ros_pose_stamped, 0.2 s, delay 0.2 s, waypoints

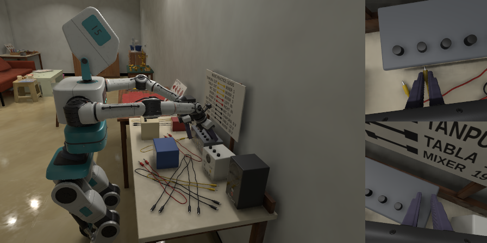R 754 -69 117, 58 16 -80, 27 -96 0, 23. L 656 114 50, 27 0 -96, 1 -100 0, 10. Base. Camera 249 -1214 696, 24 90 -36, 97 -24 4
right_pose: {position: {x: 0.7541, y: -0.0690, z: 0.1168}, orientation: {x: -0.940, y: -0.127, z: -0.313, w: 0.042}}
right_gripper: {position: 0.0234}
left_pose: {position: {x: 0.6558, y: 0.1139, z: 0.0497}, orientation: {x: 0.991, y: 0.003, z: 0.136, w: 0.002}}
left_gripper: {position: 0.0102}
base: {forward: 0.0000, left: 0.0000, turn_left: 0.000}

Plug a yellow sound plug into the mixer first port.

right_pose: {position: {x: 0.7541, y: -0.0690, z: 0.1048}, orientation: {x: -0.943, y: -0.125, z: -0.305, w: 0.042}}
left_pose: {position: {x: 0.6625, y: 0.1135, z: 0.0496}, orientation: {x: 0.990, y: 0.003, z: 0.140, w: 0.002}}
left_gripper: {position: 0.0003}
base: {forward: 0.0001, left: 0.0000, turn_left: 0.000}
